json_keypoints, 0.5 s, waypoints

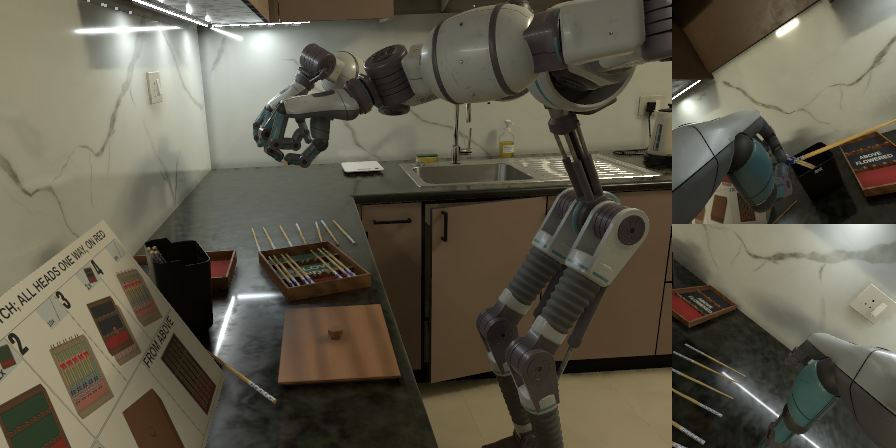R 676 -332 1066, 0 0 -100, 100 0 0, 119, tips 21 -14 152, 30 130 154, 6 130 154. L 737 343 1110, 44 -9 -90, -89 -15 -42, 0, tips 24 -48 133, 28 -68 136, 9 -55 81. Base. Camera 814 1361 1284, -16 -95 -28, -98 18 -4
{"right": {"points": [676.3, -331.4, 1186.1, 606.7, -331.7, 1066.2, 745.7, -331.6, 1066.1], "thumb": [21.3, -13.6, 151.9], "index": [29.9, 129.7, 153.6], "middle": [5.7, 130.4, 154.5]}, "left": {"points": [685.1, 353.2, 1217.7, 728.5, 341.4, 1106.0, 746.4, 344.3, 1114.5], "thumb": [23.9, -47.9, 133.0], "index": [28.1, -68.2, 135.6], "middle": [8.8, -55.1, 81.3]}, "base": [0.0, 0.0, 0.000]}

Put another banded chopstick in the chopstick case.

{"right": {"points": [676.4, -331.4, 1186.5, 606.8, -331.6, 1066.5, 745.8, -331.5, 1066.5], "index": [30.0, 129.5, 153.6], "middle": [5.7, 130.2, 154.5]}, "left": {"points": [663.7, 307.5, 1136.2, 677.6, 289.1, 1018.0, 696.8, 293.5, 1021.3], "thumb": [24.0, -50.3, 131.9], "index": [28.4, -65.5, 134.3], "middle": [8.9, -55.1, 81.4]}, "base": [-0.1, -0.1, 0.000]}
